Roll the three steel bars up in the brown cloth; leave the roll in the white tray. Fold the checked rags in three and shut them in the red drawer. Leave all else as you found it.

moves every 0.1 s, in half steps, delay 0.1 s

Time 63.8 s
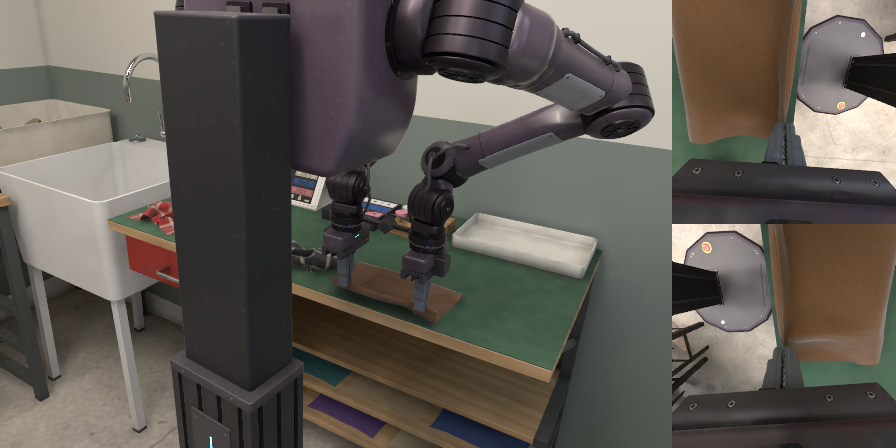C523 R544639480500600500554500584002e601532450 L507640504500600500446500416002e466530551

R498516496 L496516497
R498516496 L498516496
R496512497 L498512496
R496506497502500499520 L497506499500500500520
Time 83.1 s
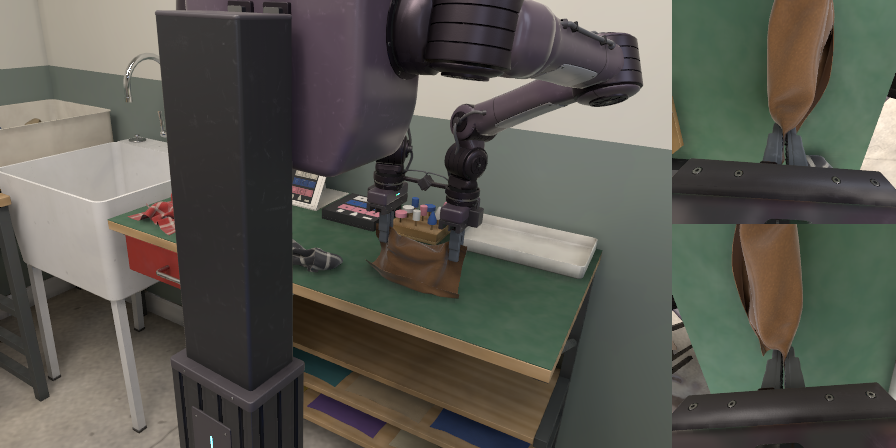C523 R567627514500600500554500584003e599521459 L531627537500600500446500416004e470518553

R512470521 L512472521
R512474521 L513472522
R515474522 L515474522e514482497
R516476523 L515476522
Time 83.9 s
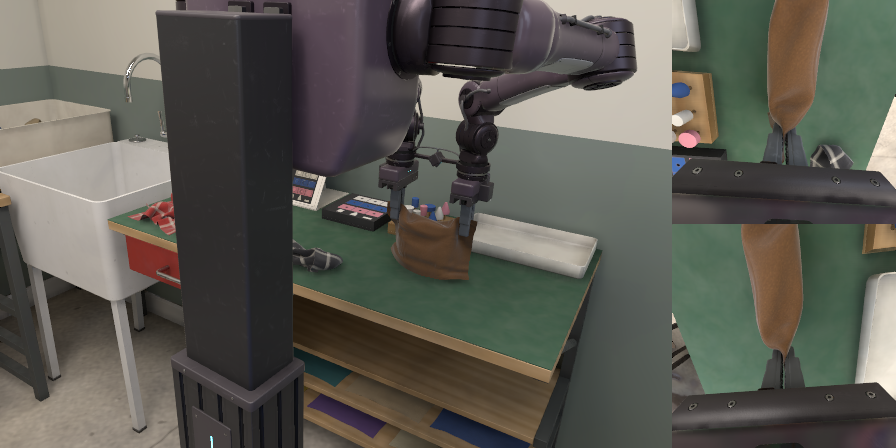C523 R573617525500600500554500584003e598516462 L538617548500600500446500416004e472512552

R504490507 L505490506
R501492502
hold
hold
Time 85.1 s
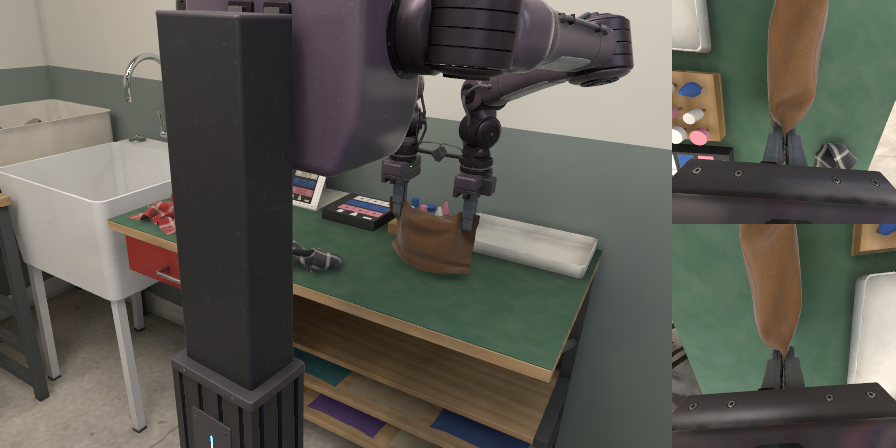C523 R575615527500600500554500584003e597515463 L539616550500600500446500416004e473511552

hold
Le510492497
Le518476496
Re497500504 Le522470491
Re497502504 Le524468490
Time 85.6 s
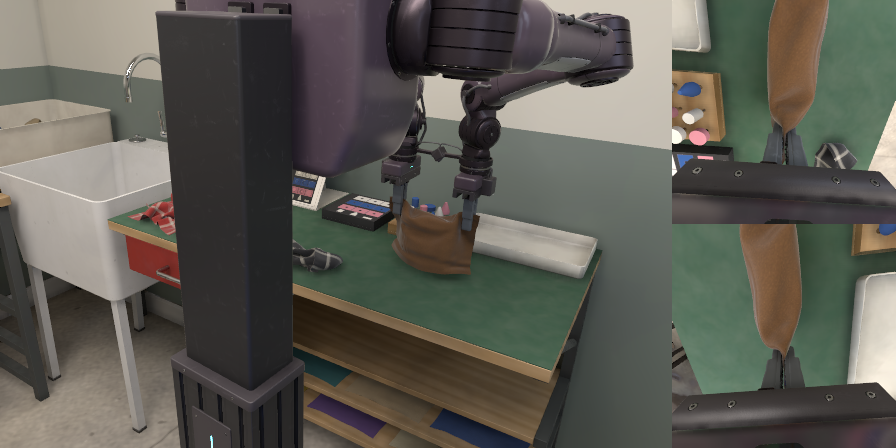C523 R575615527500600500554500584003e597515463 L539616550500600500446500416004e474509552

R498498496 L498498496e522472489
R495500494499500503500 L496500493e514484493
R492504488 L493504490498500501500
R488510484496500502500 L488510484495500503500
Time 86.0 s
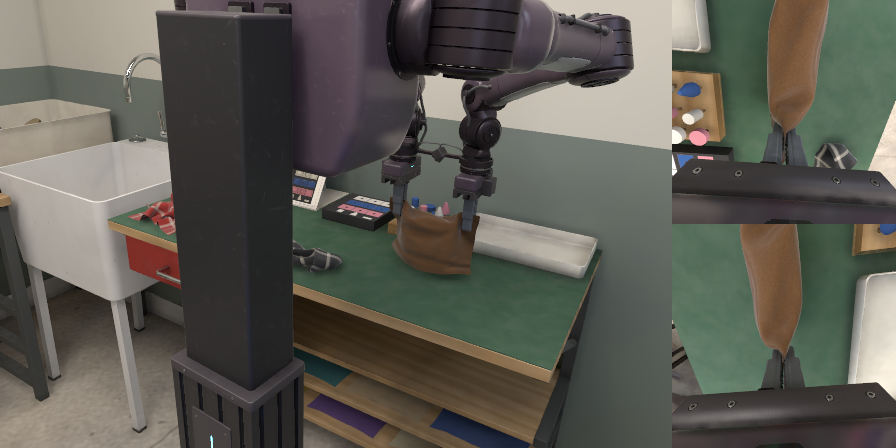C523 R575616527499600500554501584003e597515463 L539616550500600500446500416004e478502550

R484516477493500504500 L483514475491500504500
R479518470490500507500 L480518469489500505500
R477520467488500508500 L480522468490500507500
R478524464487500509500 L479524466487500509500
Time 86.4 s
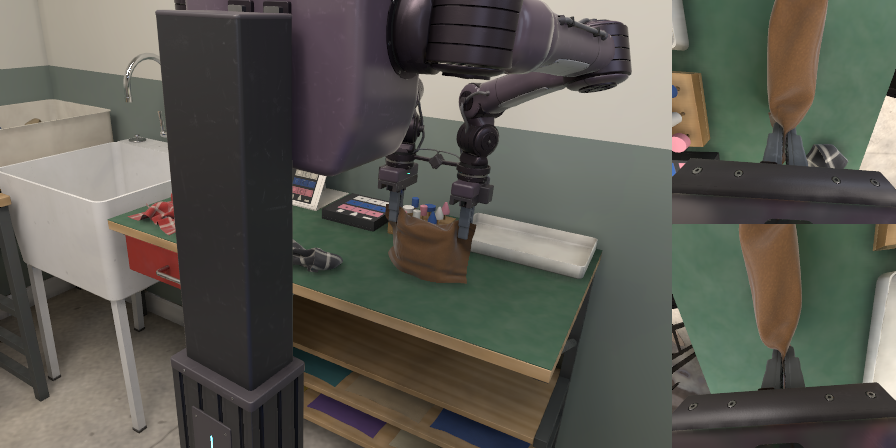C523 R571620521496600493554508584003e596519463 L535621545496600493446492416004e478506550

R479524466486500512500e487514513 L479522466485500510500
R477524467486500512500 L477522467485500510500
R477522467485500510500 L477524467485500510500
R477522467483500511500 L476524465483500511500
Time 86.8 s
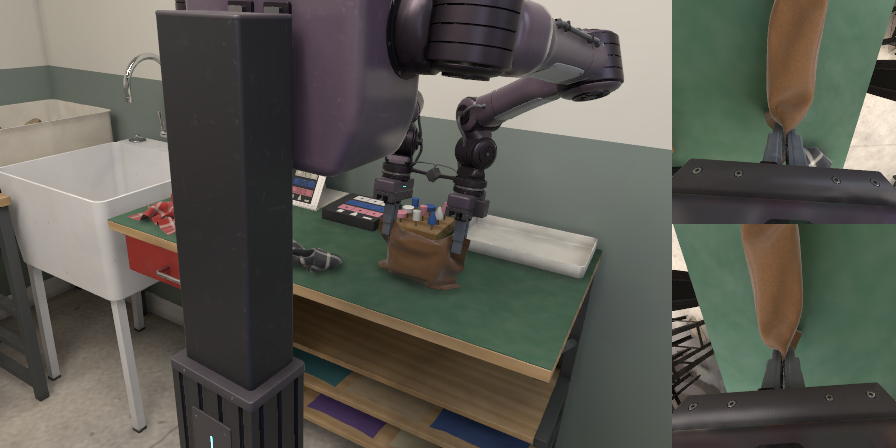C523 R567626515489598484553519582003e595521465 L531626538489598484447481417004e480510550

R479522466483500511500 L478522464483500511500
R477522467482500513500e473516522 L479522466481500512500
R476522465480500514500e469512527 L478522469479500512500
R479520466479500512500e463518529 L478520469479500512500
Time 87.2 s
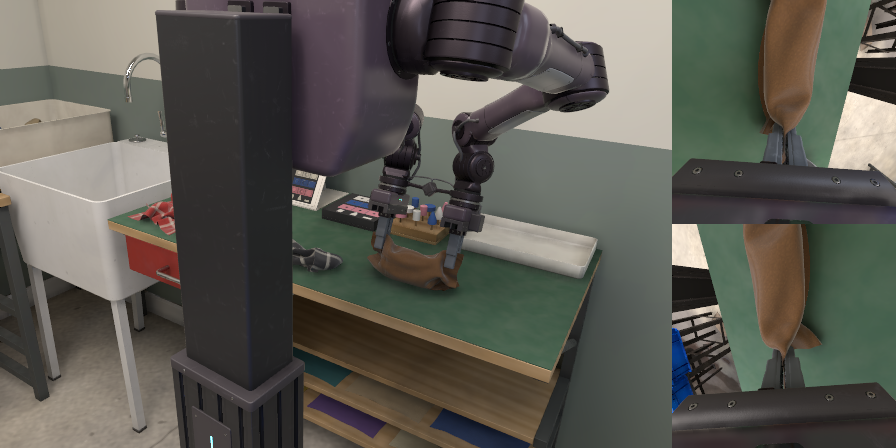C523 R562632507480593469550537578003e589526469 L526632530480593469450463422004e483518547

R479518466479500512500e460524528 L478520469479500512500
R479518466480500514500e457524530 L477518467479500512500
R479516466478500515500e446524531 L477516467479500512500
R479514466480500514500e444528532 L479514466479500512500
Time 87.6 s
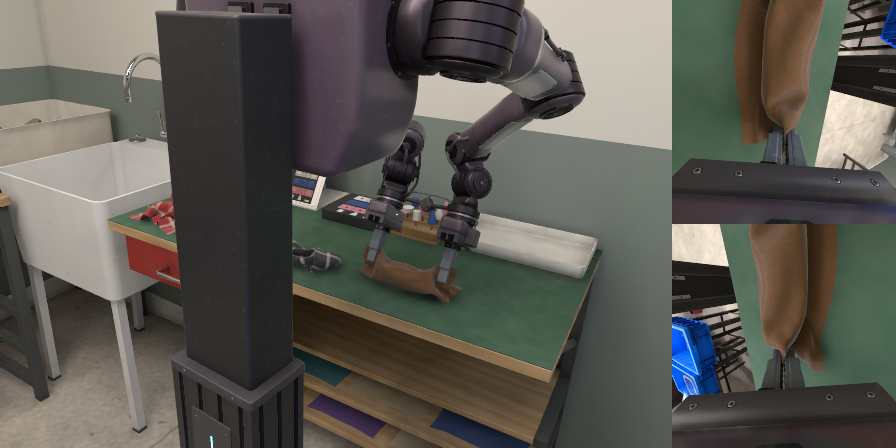C523 R558637501472586457546552572003e584530473 L522637524472586457454448428004e487524544

R478514464479500512500e438526528 L477514467480500514500
R481512467483500511500e443526524 L478512469481500512500
R484508472487500509500e451522518 L480510474485500510500
R489506477490500507500e463516511 L484508481490500507500
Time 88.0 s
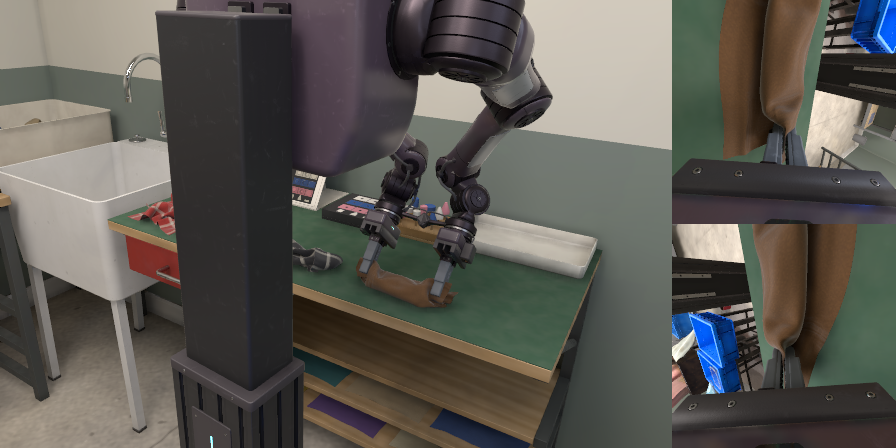C523 R553641494463574444540567562003e571536478 L517641517464574443460433438004e493532536

R493504481494498505500e474510506 L487504487495500503500
hold
L496500496
hold
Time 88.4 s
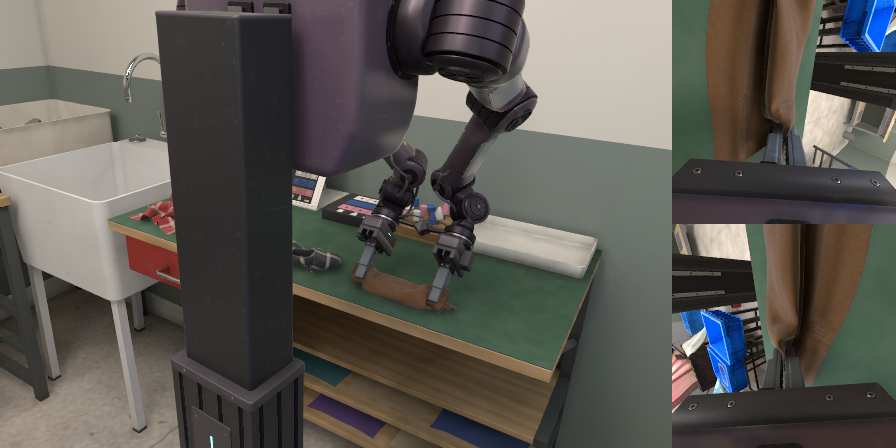C523 R552642491461571441538571560003e568537479 L516642515462571441461430440004e493534535

hold
hold
hold
R496494493500500500513 L496496496498500501512
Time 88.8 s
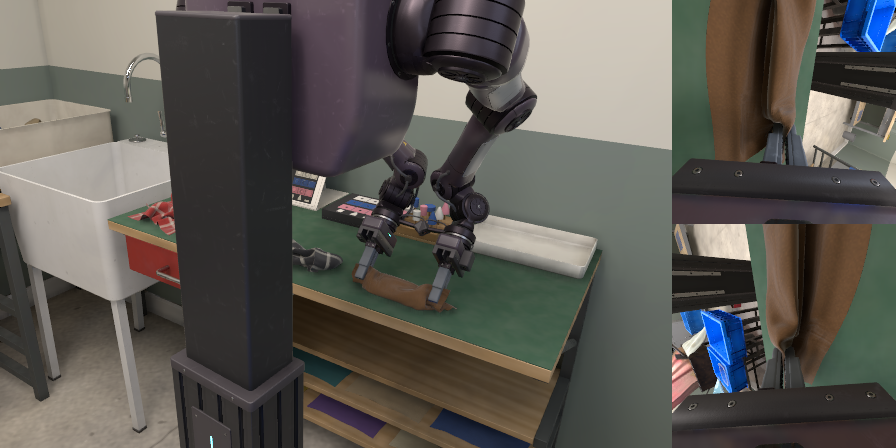C523 R553642491462571441538571560003e568537479 L516642515462571441461430440004e493534535

R495494489499500498514 L493494495501500502513
L494496492
L495496494500500500500
R497496495
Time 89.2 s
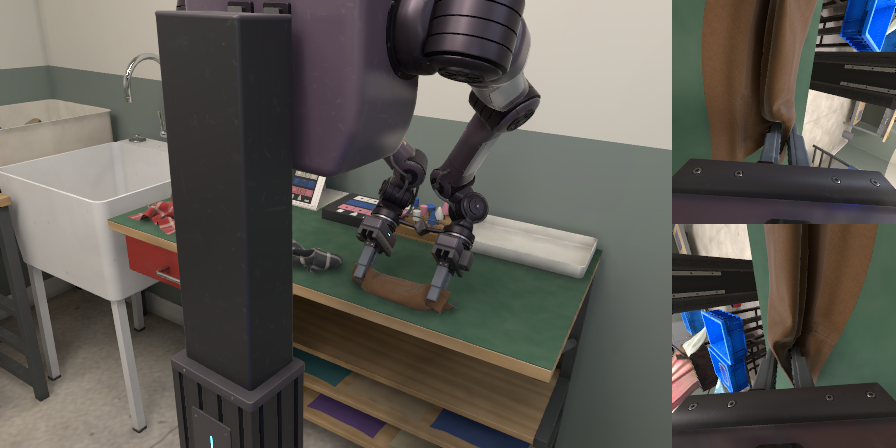C523 R552642491462571440538571560017e570536479 L515642514462571441462430440017e493533535

hold
hold
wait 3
R496496493
hold
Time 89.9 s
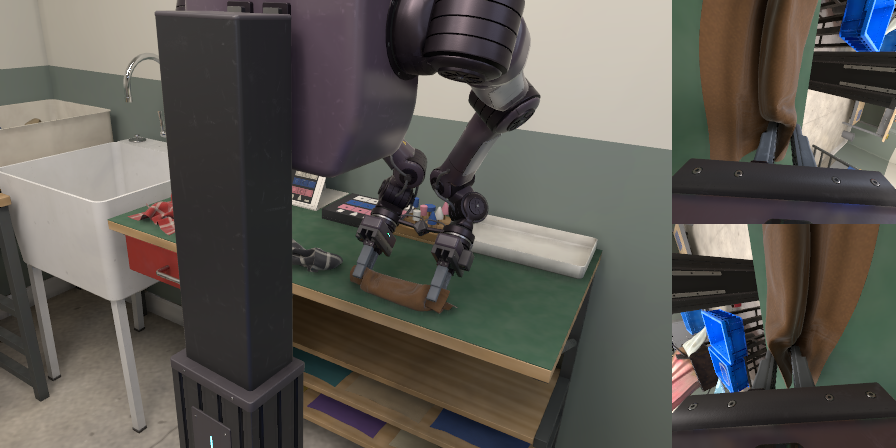C523 R552642491462571440538571560017e570536479 L515642514462571441462430440017e493533535

hold
hold
R502496495 L498496501
R504494496500502500503 L496494504500500500503
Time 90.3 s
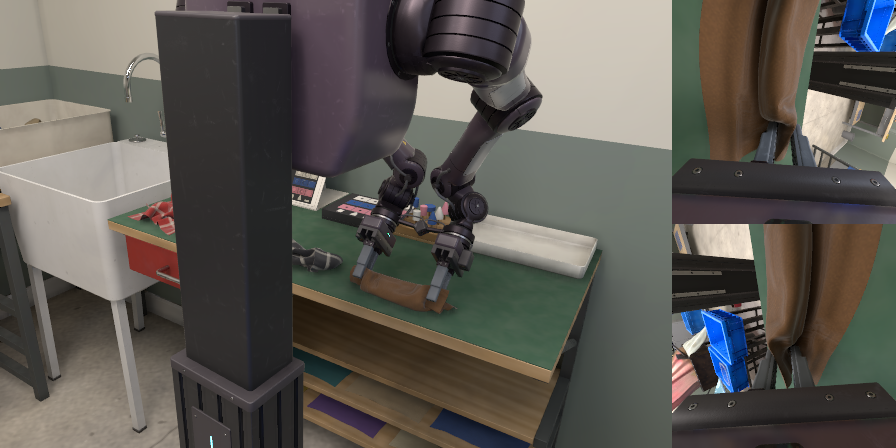C523 R552641490462571440538571560017e570536478 L515642514462571441462430440017e493533535

R510490497 L493490508500500500503
R514486497502500499500 L493488512502500499500
R520484499505500497500 L494484519505500497500
R523480502509500496504 L494480523508500494504
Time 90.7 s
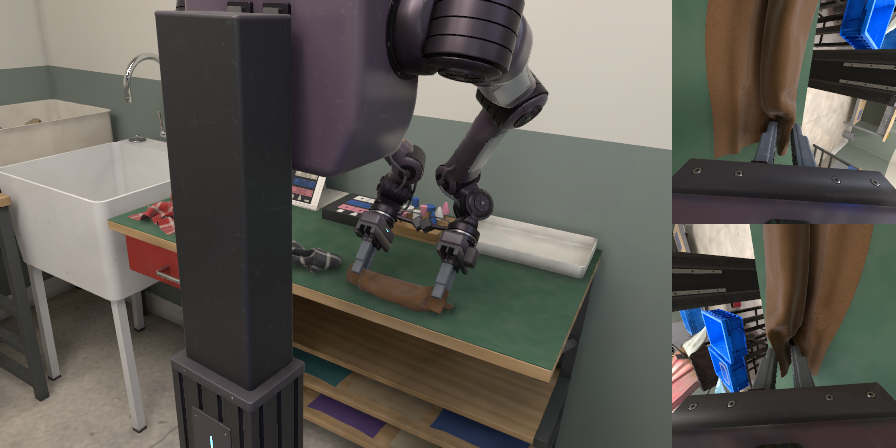C523 R555639490462571441539570560020e572535478 L514640517462572441461430439020e492532537

R522476505515500490500 L496476524515500490500
R520476508520500486504 L500476522521500488504
R515480508523500484500 L502480517523500484500
R510486506525500483506 L501486511525500483506
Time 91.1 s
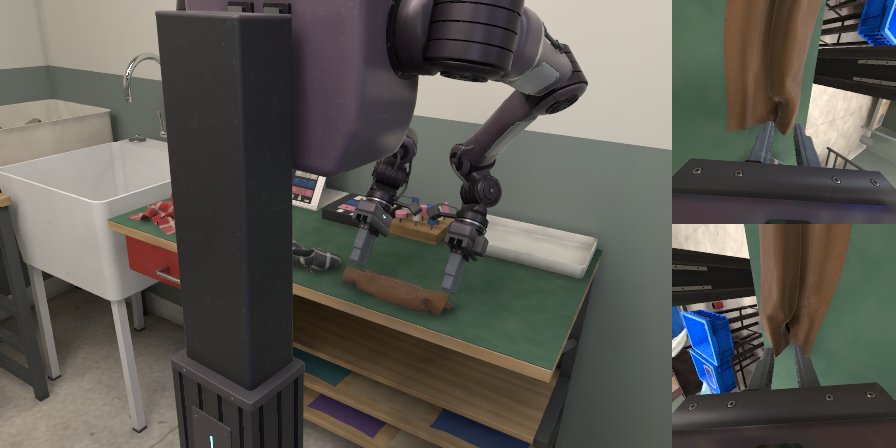C523 R560635493468581451544558568025e585527473 L514635523468581451456442431025e484525545

R504490503527500482500 L502490504527500482500
R498494501527500482506 L502494499527500482506
R496496502528500484500 L503496496527500482500
R496496502528500484506 L503496496527500482506
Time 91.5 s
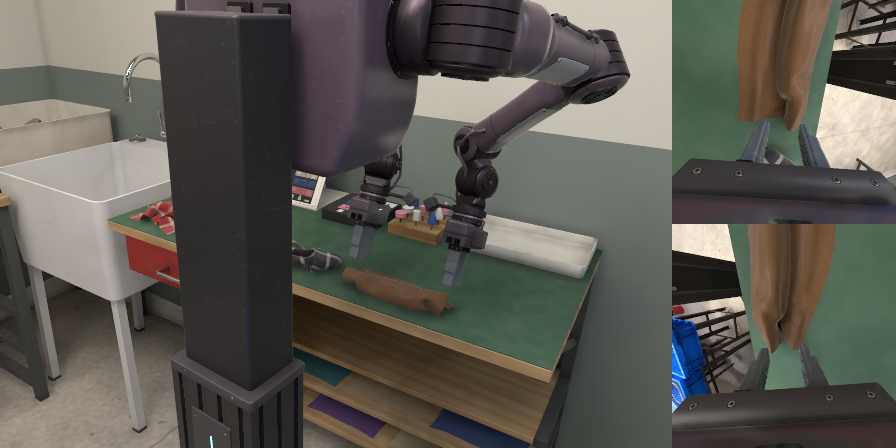C523 R561633494480593469550537578037e596521463 L515634524480593469450463422037e474519551

R496496500527500482500e520484477 L501496497527500482500
R496496500527500482505 L503496496527500482505
R496496500525500483500 L501496497525500483500
R496496500522500485500 L501496497522500487500
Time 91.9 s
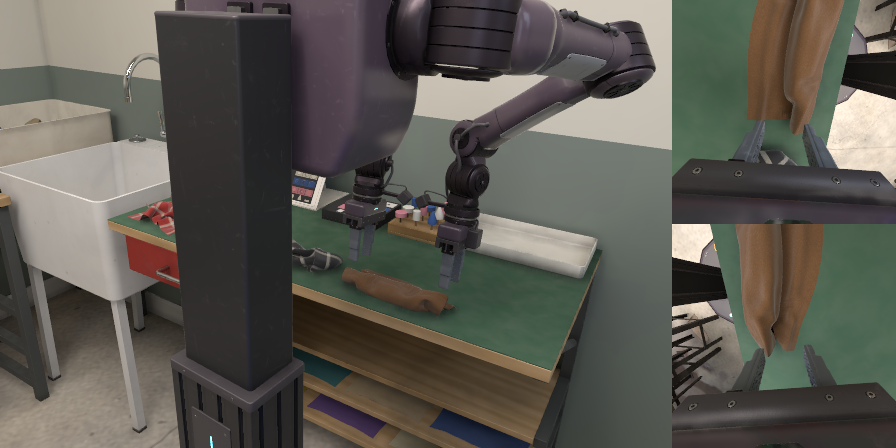C523 R560633494493599489554513583048e601518457 L516633523493599489447487416048e468516553

R498496501517500489500 L501496497515500490500
R500496500511500495500 L502498499510500493500
R499498498505500497500 L500498500
R497500499502500499503 L499498498502500499503
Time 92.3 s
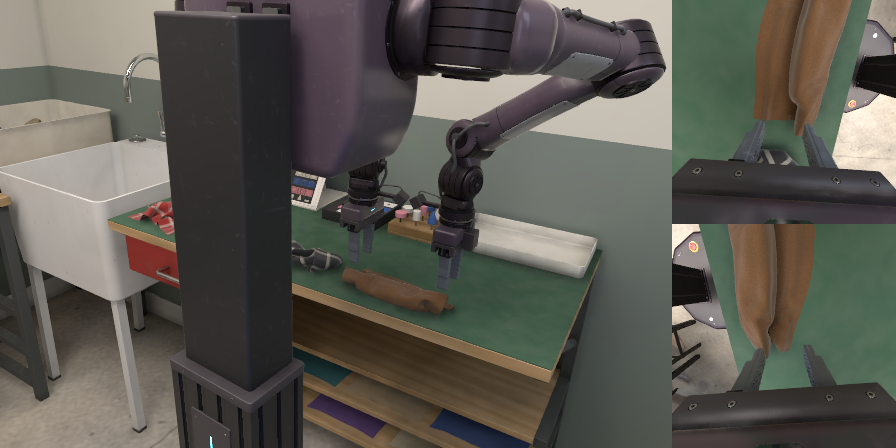C523 R560632494500600500554500584048e603517454 L516632523500600500446500416048e467516554

hold
hold
R499498498
hold
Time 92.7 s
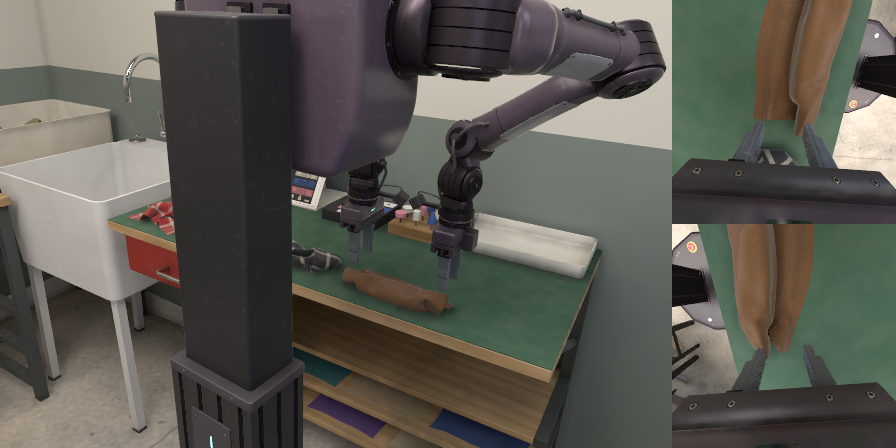C523 R559632495500600501554500584051e603518454 L516632523500600500446500416051e467516554

hold
L497500499
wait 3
L499498498
hold
R500500500
hold
R498500501
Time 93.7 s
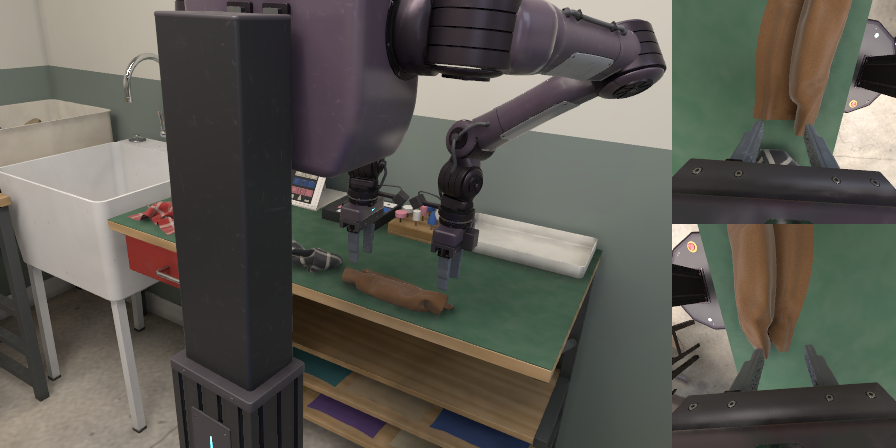C523 R560632495500600500554500584051e603518454 L516632523500600500446500416051e467516554

hold
hold
R496500496503500496500 L498500496504500498500
R494502492506500495497 L496502493507500496500
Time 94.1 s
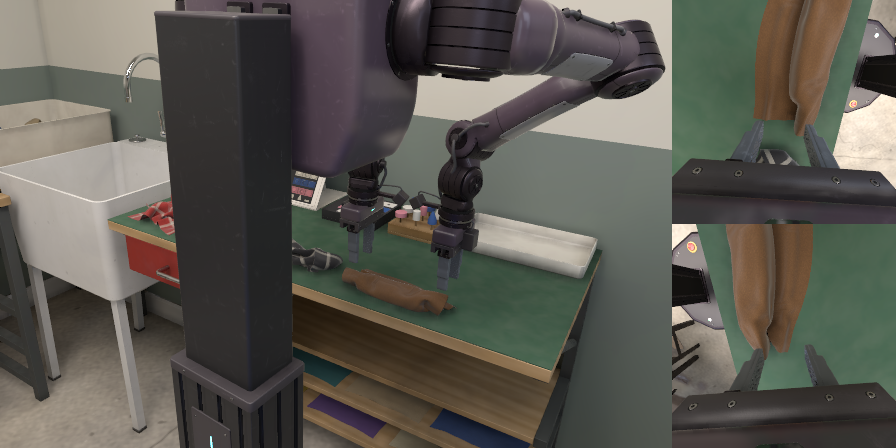C523 R560632495500600500554500584051e603518454 L516632523500600500446500416051e467516554

R490504489512500492500 L493504486512500492500
R487504487517500489500 L490504485517500489497e493520499
R482506482522500487500 L488506481522500487500e496528497
R480506481523500484500e500524491 L489508478523500484500e498534496
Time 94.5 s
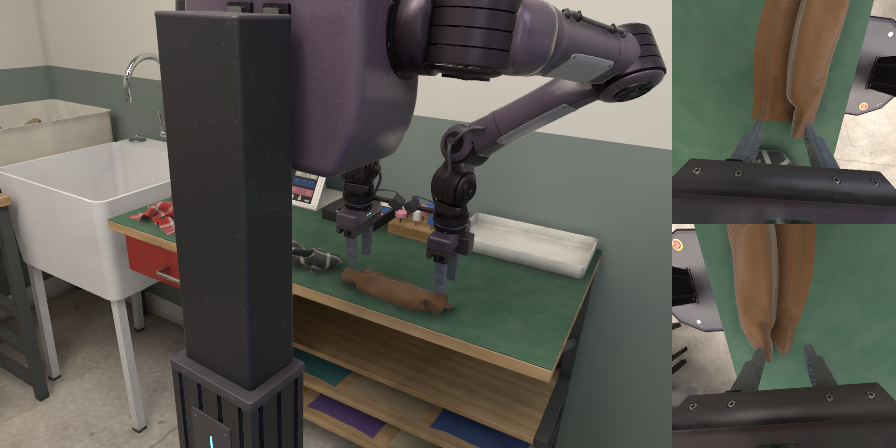C523 R558633493506599509554489584048e603519453 L515633521505599509446511416051e467518554

R482506482523500484500e501538484 L489508477525500483500e505536491
R482506482526500485500e500542478 L488506479525500483500e505540487
R482506482526500485500e496536487 L489506478524500486500e511542486
R483506484523500484500e491526504 L492506479522500487500
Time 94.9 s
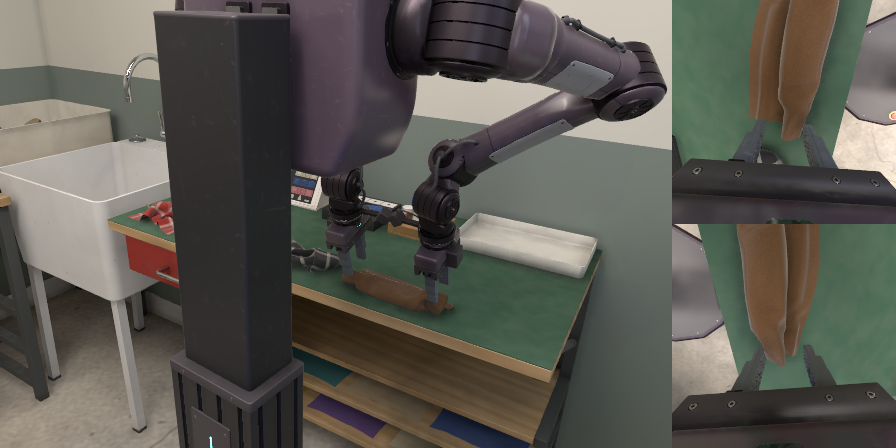C523 R554635489517595527551468580048e603526450 L513635517517595527449532420048e467526552

R488508488518500487500 L493508486521500488500
R490512494513500491497 L496512491515500490497
R497516499508500494497 L499516498508500494497
R502518504505500497497 L503518505503500496497
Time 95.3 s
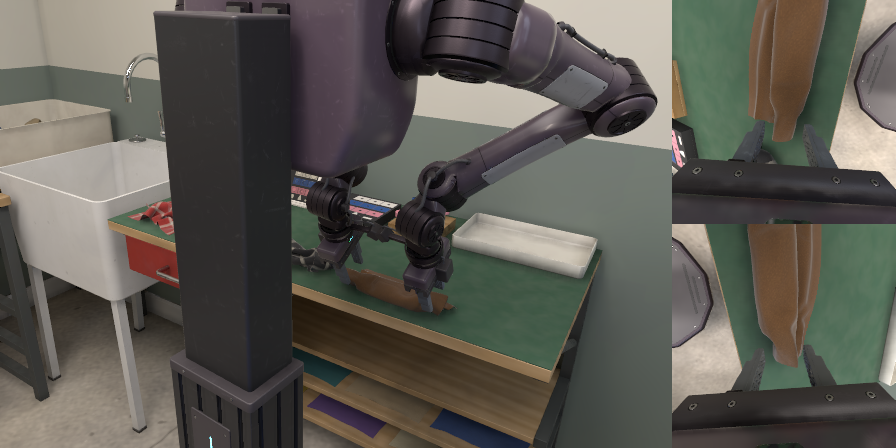C523 R551638487526587541547451573048e600531453 L511638513526587541453549427048e471535547

R504518507502500499497 L504516509502500499497
R504514509 L505514506502500499497
R503510505 L504512503
R501506502 L500506500e496500502
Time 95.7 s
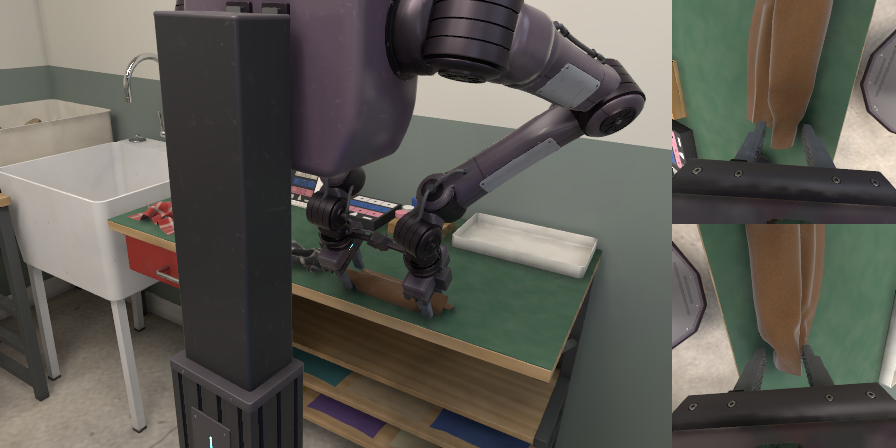C523 R552641488527587542547450573045e599532455 L513641515527586543454551427045e473535547

Le494498505
hold
hold
hold
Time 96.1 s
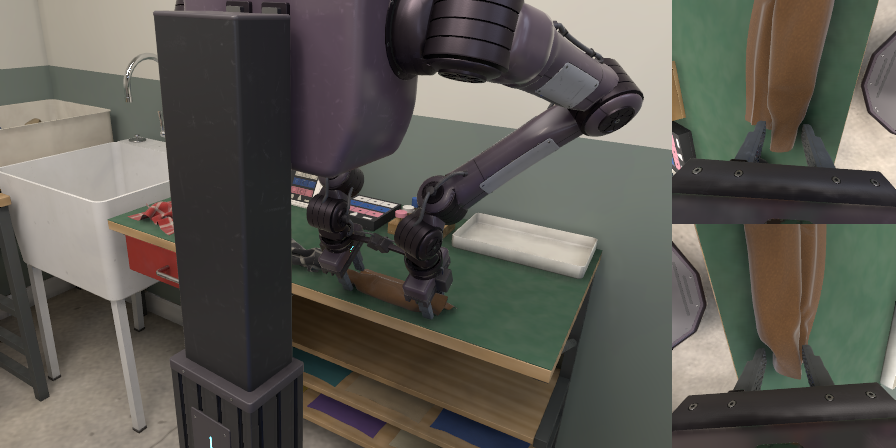C523 R552642489527587542547450573045e598531456 L513642515527586543454551427045e472535547

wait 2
R497500499502500499495 L498502501500500500495
hold
R498500501500500500500
hold
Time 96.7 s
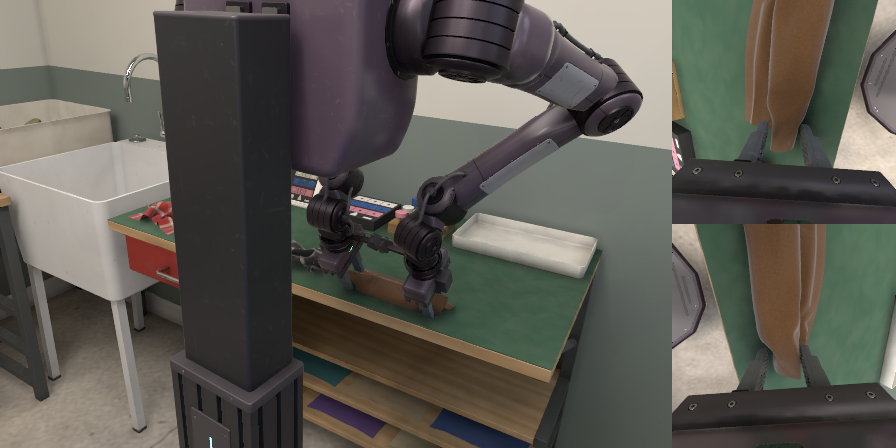C523 R552642489527586542547450573040e598531456 L513642516527586542454550427040e472535547

R500500500500500500494 L502500499500500500495
R500502500 L503502501
R502502504500500500493e505504491 L503502501500500500494
R500502504e505508484 L504502503e495500503
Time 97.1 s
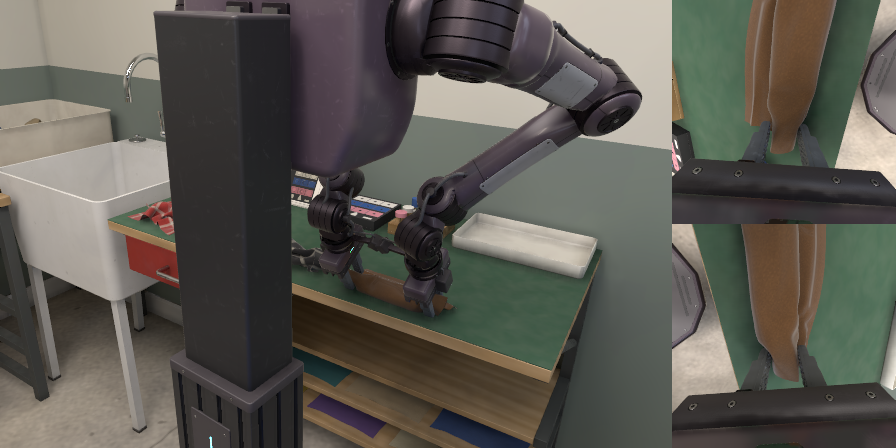C523 R553643489527587542547450573028e598532456 L513643516527587542453550427029e473535547

R500502504500500500494e505506488 L504502503500500500493e492502502
R499502503 L503502501e498500501
R501502502500500500494 L503502501500502500494e502498499
R498502501 L500502500e503496501
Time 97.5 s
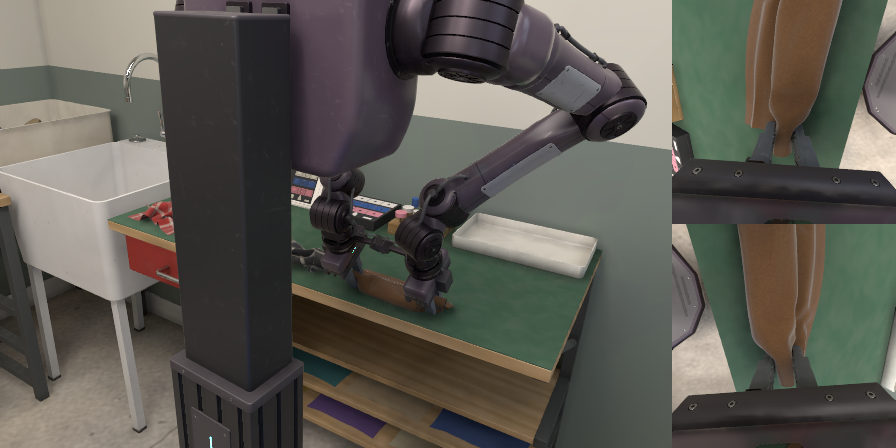C523 R553643490527587542547450573015e599533454 L514643517527587542453550427016e471535547

R497502499500500500495 L499502498502500499494e504500500
R497502499
R497502499502500499497 L500502496500500500497
R497502499
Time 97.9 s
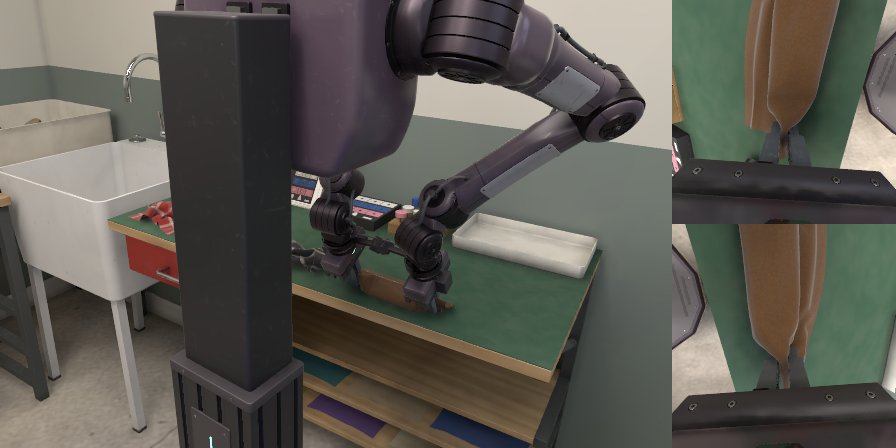C523 R553644491527587542547450573007e599533454 L514644517527586543453550428005e472536547

R497502499 L499502498
hold
hold
R497502499 L500502500
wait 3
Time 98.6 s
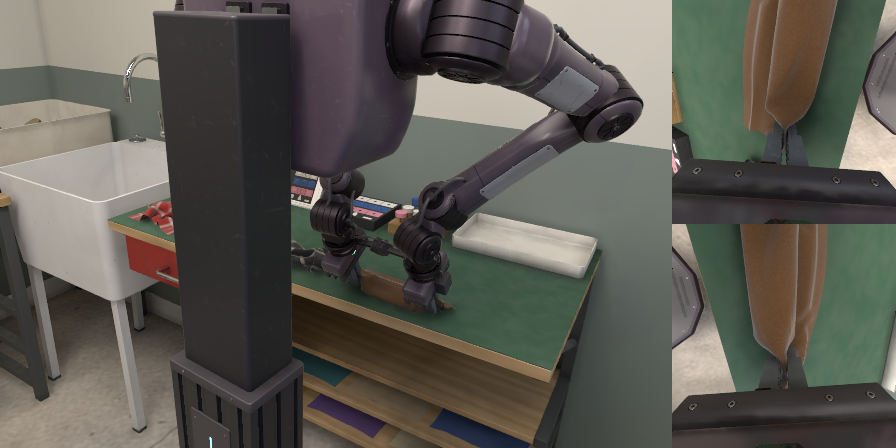C523 R553644490527586543547449572007e598534454 L514644516527586542453550428005e472536547

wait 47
L499502498
hold
hold
hold
Le511494499
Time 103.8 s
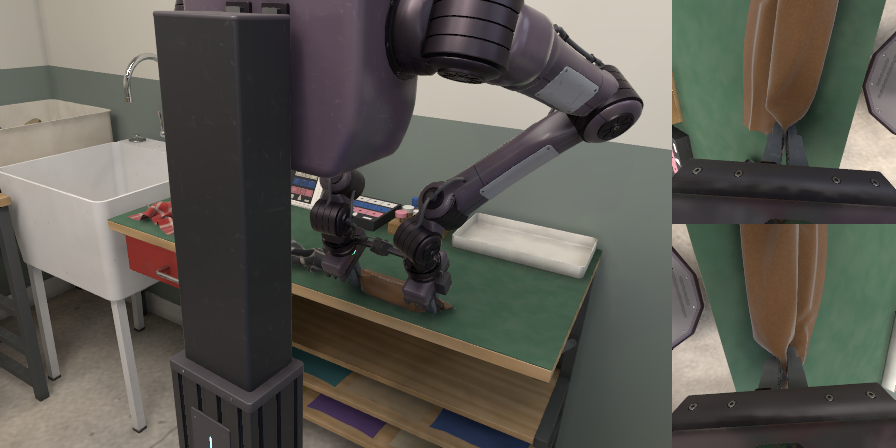C523 R553644490527586543547449572007e598534454 L514644516527586543453550428005e472536547

Le529486495
Le544478490
Le555472484
Le553474481
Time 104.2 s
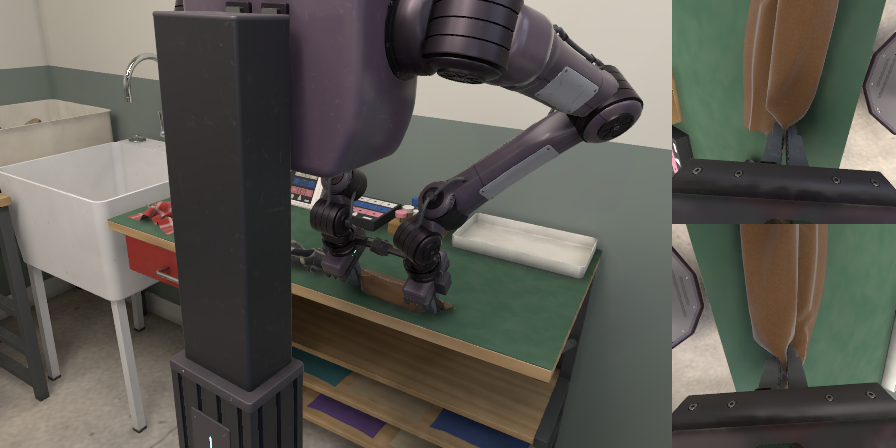C523 R553644490527586543547449572007e598534454 L514644516527586543453550428005e480532545

R497500499496500502500 L499500498498498501500
R496496502495500503500e510506479 L499496498495500503500
R495492503492500506500e514510469 L501492497491500504500e490484512
R495486503488500508500e515510463 L503486496488500508500
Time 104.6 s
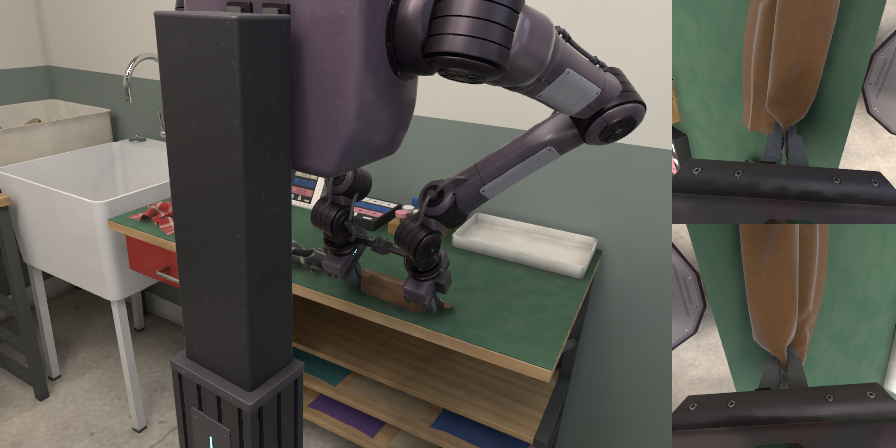C523 R552644491526588540548452574007e600535450 L514644516526588540452548426005e483529544

R496482504487500509500e512508470 L502482495485500510500
R496482502483500511500 L502480495483500511500
R496484502481500512500 L501484497481500512500
R496486502479500512500 L501486497479500512500
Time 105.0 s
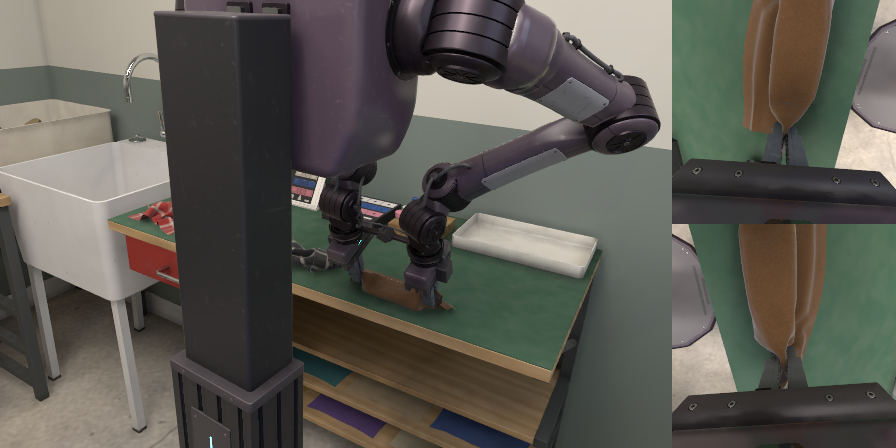C523 R552640492519594529551465579007e602536446 L515640515519594530449535421005e480522548

R496488502478500515495 L501488497478500515500
R496488500478500515500 L499488498478500515500
R497488499478500513500 L501486497478500513500
R497488499478500513500 L500486496476500514500
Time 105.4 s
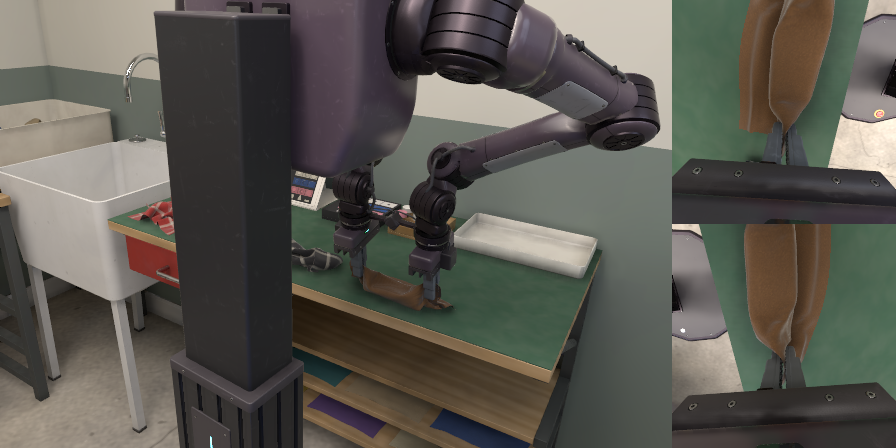C523 R551638492509598515553482583003e602535446 L516638515509598516447518417005e477519550

R496488497478500515500 L498490496477500516500
R496490497477500516500e495490521 L498492496478500515500e498490501
R496494496476500514500e490484529 L496494496478500513500e501494502
R496496496478500513500 L496496496478500513500
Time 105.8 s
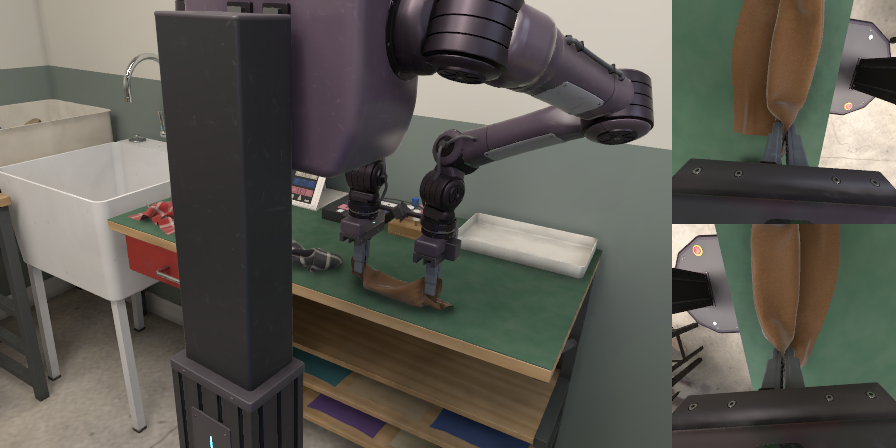C523 R551636492498600498554503584002e601533449 L516636515498600498446497416005e475516551

R496498496478500515500 L496498496478500515500
R495498494478500515500 L496498493478500515500
R497498495478500513500 L496498493476500514500
R497498495477500516500e479494535 L496498496476500514500
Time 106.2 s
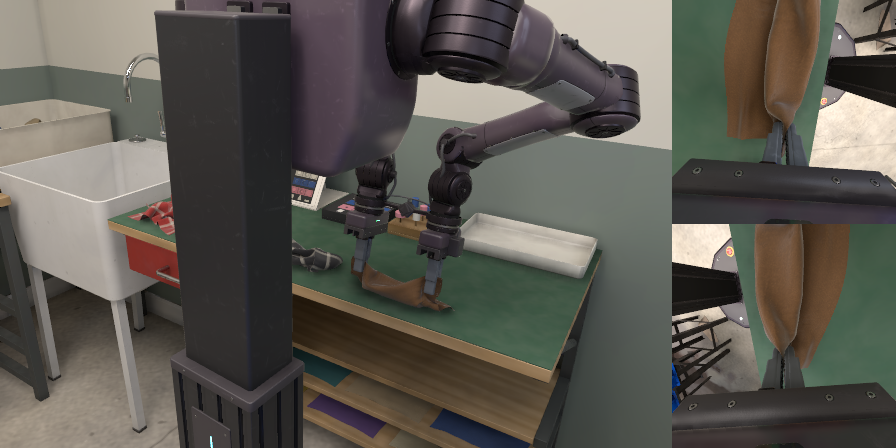C523 R550636491487597481553523582002e599533454 L515636514487597481447477418005e475517551

R496498496477500516500e477484540 L496498496478500515500
R496496496478500513500e472488543 L496498496478500515500
R497498495478500513500 L496502496478500515500
R499502494478500515500e464502540 L494504496478500515500
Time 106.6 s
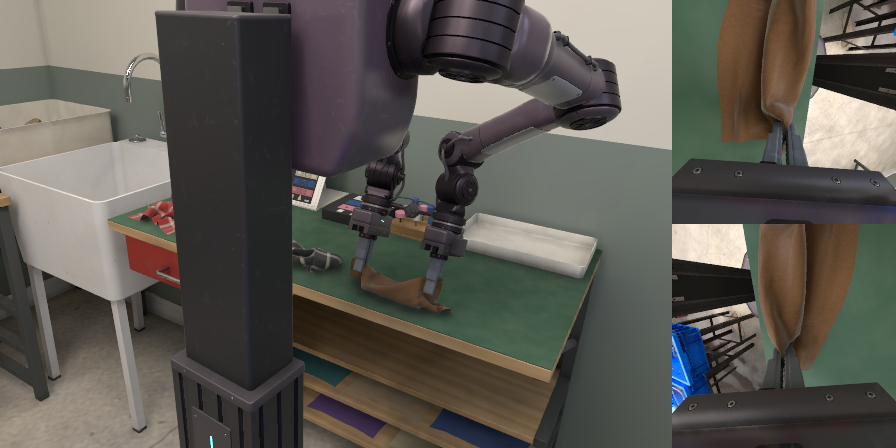C523 R550636490475589462549545575002e592531463 L515636513475589462452455425005e480521548

R496506493477500516500 L495506494478500513500
R497508495478498513500e442512549 L496508496478500513500
R499510494479498512500e436516543 L496510500480500514500
R504508500485500510500e437518540 L497510504484500512500
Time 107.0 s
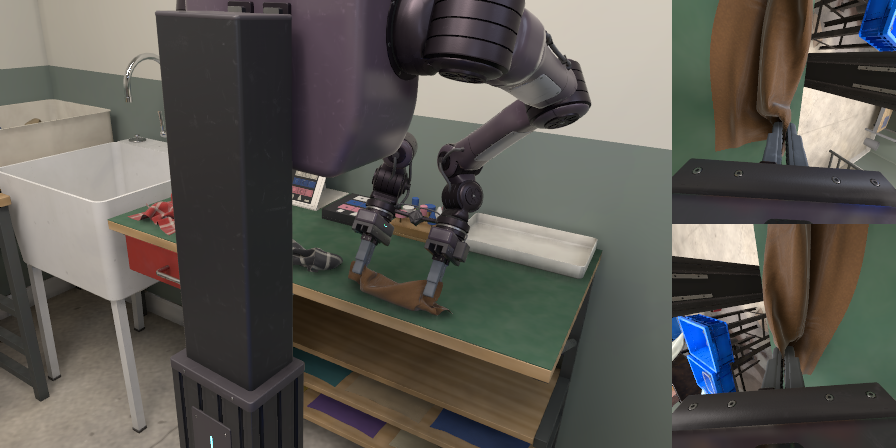C523 R549638489467579449543561567002e585533470 L514638513467580449457440433005e485525544

R506510504488502508500e433520535 L502510508488500508500
R509510509493500504500e433520531 L505508511493500504500
R510508511496500502500e440520523 L506508513496500502500
R509506509498500501500e450518516 L504508513498500501500
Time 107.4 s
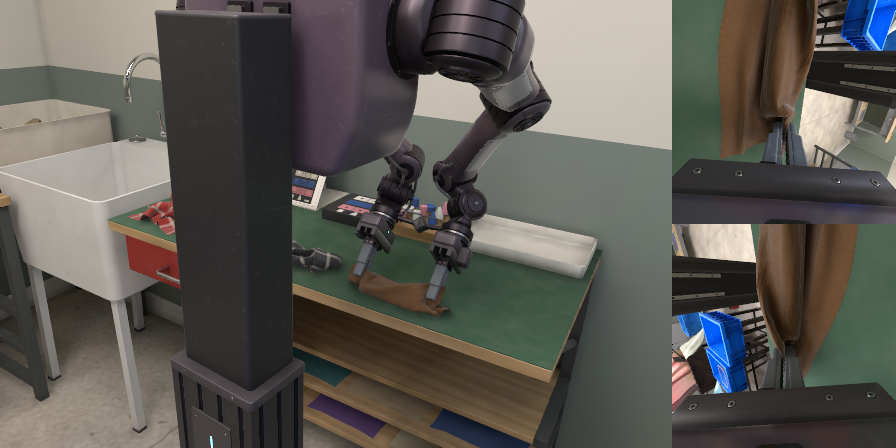C523 R551641491462572442539569561002e572537477 L515640515462572442461431439005e492531537

R505502506498500501500e461512512 L503506510e518506482
Re472510507 L501502506e513502489
L501498502500500500500e509502491
Le507504492
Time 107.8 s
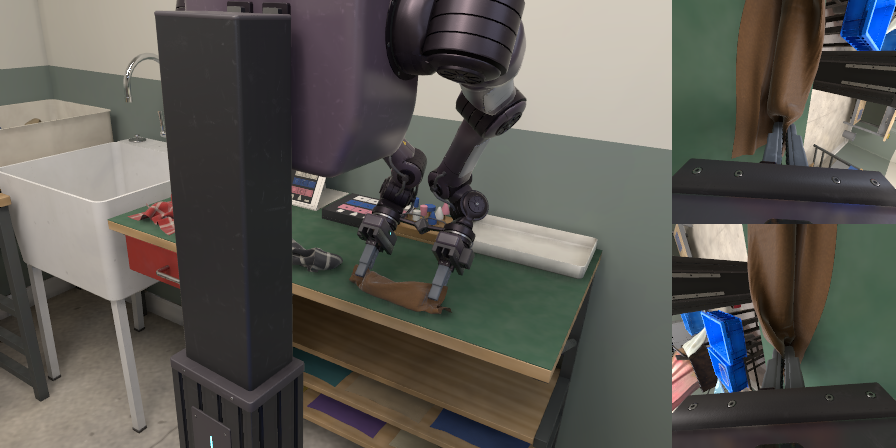C523 R553642493462571441538571560002e564539480 L516642517462571441461430440005e495532534

hold
hold
hold
hold
R499496494500500500513 L496498496500500500511
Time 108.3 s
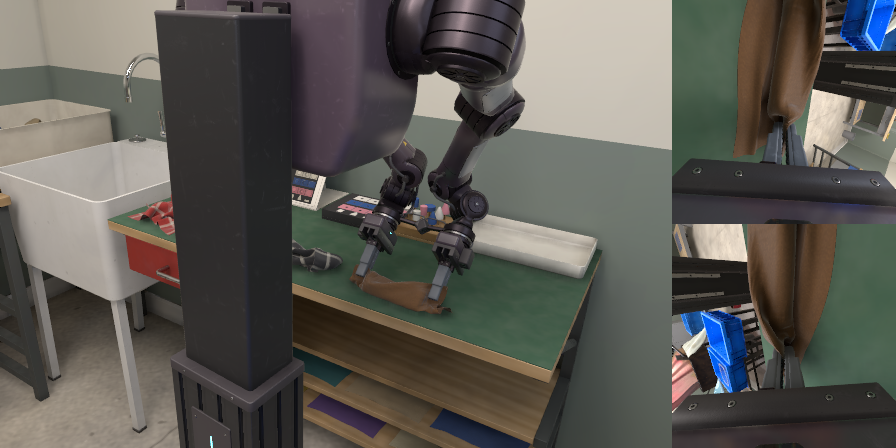C523 R553642493462571441538571560002e564539480 L516642517462571441461430440005e495532534

R499496494500500500515e504494503 L495496494500500500513
R499494494e508490503 L496494496
Re505492502
hold
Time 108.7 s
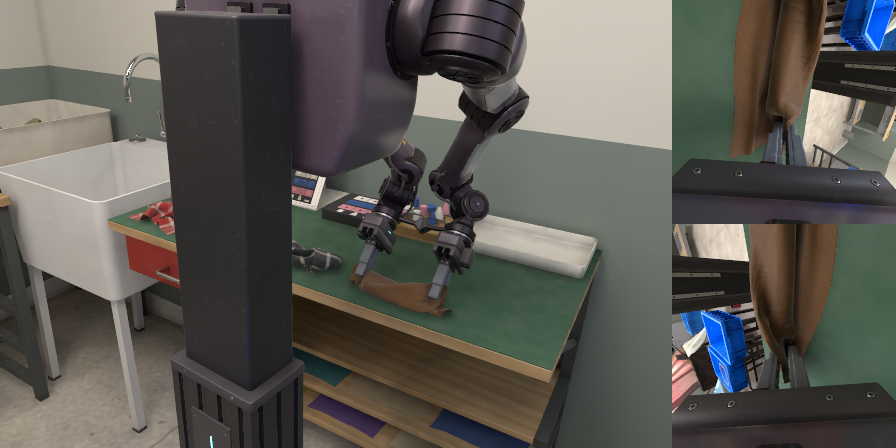C523 R553641493462571441538571560017e566538480 L516641517462571441461430440005e495531535

hold
hold
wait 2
R496496493
hold
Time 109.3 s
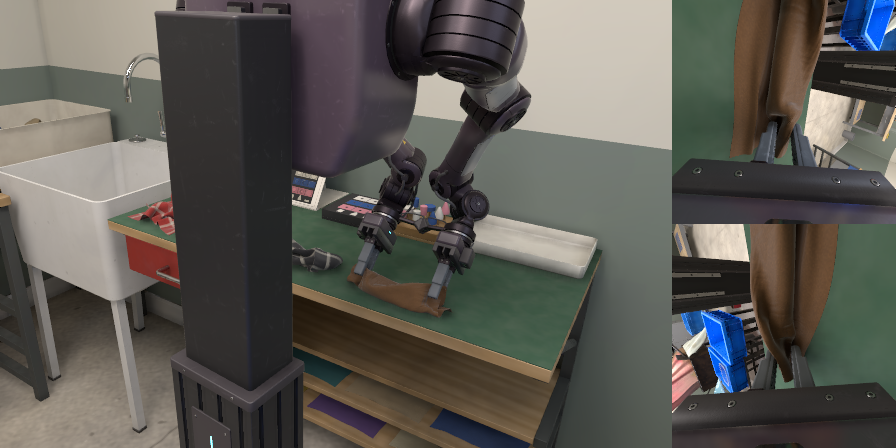C523 R553641493462571441538571560017e566537480 L516641517462571441461429440018e495531535

hold
R499496494
hold
hold
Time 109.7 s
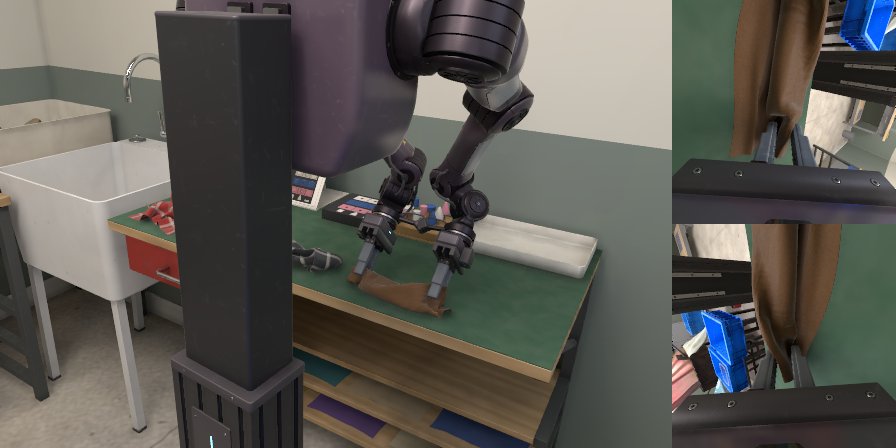C523 R553641493462571441538571560017e567537480 L516641517462571441462429440018e495531535

R500496496 L496496500
R504494494502500499500 L495494503502500499500e499506498
R510492493 L492492506504500498500e493504504
R514490493504500498503 L489490510504500498503e489498510
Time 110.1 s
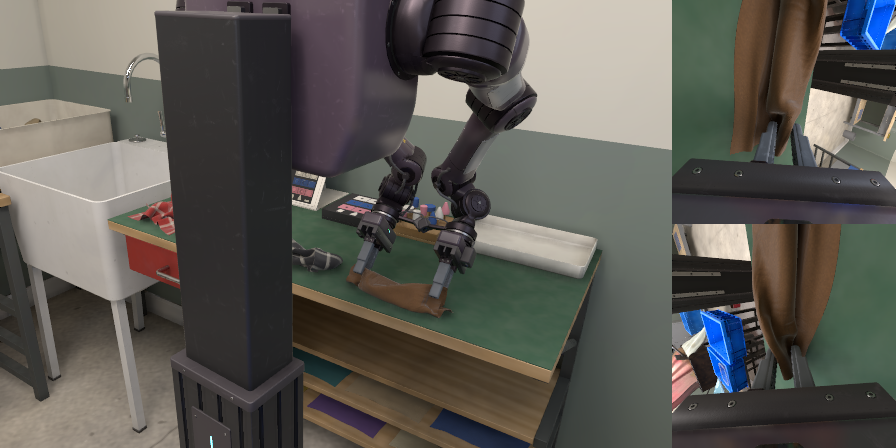C523 R554640492462571441539570560017e568536479 L515641518462572441461430440018e494531536

R518484496506500495500 L490486516507500496500e482490518
R519480497512500492500 L491480518510500493500e469484528
R520476499515500490500 L493476521515500490500e458474536
R519476502521500488507 L494476519521500488506
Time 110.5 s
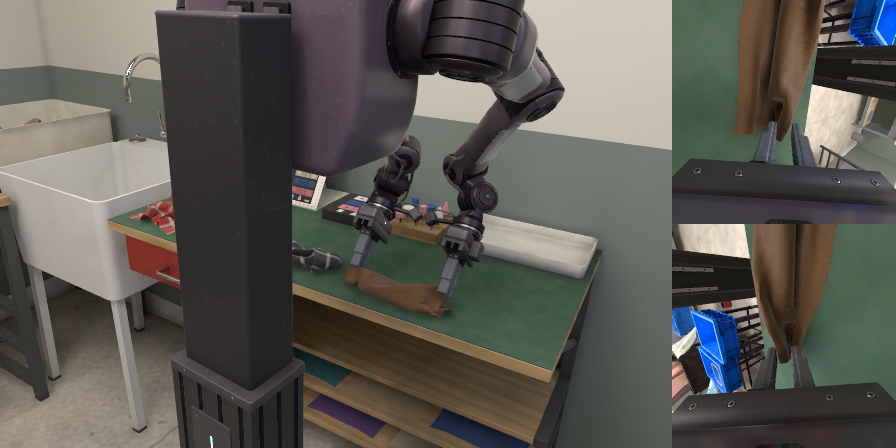C523 R558637493465577446542564565019e578532476 L514638522465577446458436436021e488529541

R512480501523500484500 L496480511524500486500
R504484498523500484506 L496486502523500484507
R495490494526500485500 L496492493525500483500
R491496491528500484506 L496496488527500482506
